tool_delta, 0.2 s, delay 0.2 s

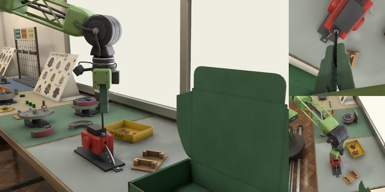R -123 239 857, -3 100 1, 0 -1 100, 4. Base. Camera 395, 0 21 98, 100 2 0

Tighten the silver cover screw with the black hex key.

R502505500503501425496 B500500500
